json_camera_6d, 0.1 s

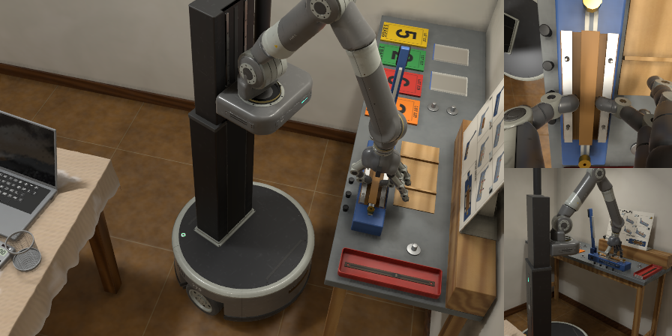R 389 47 1902, 4 59 81, 96 19 -19, 23, tips 0 -25 158, 30 97 175, 0 21 160, -30 97 175. Base. Camera 1495, 2 -67 -74
{"arm": {"position": [0.389, 0.047, 1.902], "rotation": [0.263, -0.787, 0.558, 0.964, 0.188, -0.188], "gripper": 0.023, "thumb": [0.000, -0.025, 0.158], "index": [0.030, 0.097, 0.175], "middle": [0.000, 0.021, 0.160], "ring": [-0.030, 0.097, 0.175]}, "base": [0.000, 0.000, 0.000]}

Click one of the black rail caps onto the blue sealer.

{"arm": {"position": [0.389, 0.047, 1.902], "rotation": [0.261, -0.788, 0.558, 0.965, 0.187, -0.186], "gripper": 0.024, "thumb": [0.000, -0.024, 0.158], "index": [0.030, 0.117, 0.163], "middle": [0.000, 0.021, 0.160], "ring": [-0.030, 0.119, 0.161]}, "base": [0.000, 0.000, 0.000]}
